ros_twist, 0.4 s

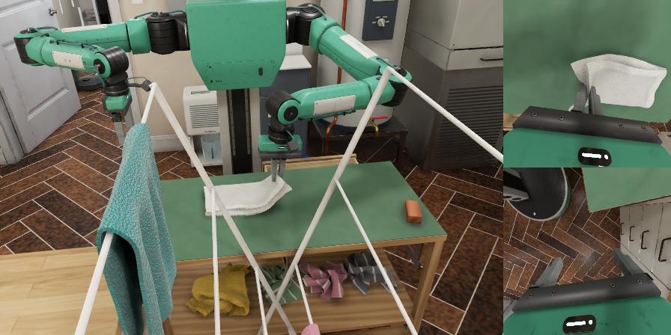R 392 -362 1008, 0 -1 -100, 100 -2 0, 100. L 563 63 915, -1 -7 -100, -2 -100 7, 7. Base. Camera 1498 -81 1531, -85 7 -53, 10 99 -4

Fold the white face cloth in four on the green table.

right_twist: {linear: {x: 0.000, y: 0.000, z: 0.000}, angular: {x: 0.00, y: 0.00, z: 0.00}}
right_gripper: {position: 0.100}
left_twist: {linear: {x: -0.004, y: -0.074, z: 0.058}, angular: {x: 0.29, y: 0.00, z: 0.00}}
left_gripper: {position: 0.008}
cmd_vel: {linear: {x: 0.000, y: 0.000}, angular: {z: 0.000}}
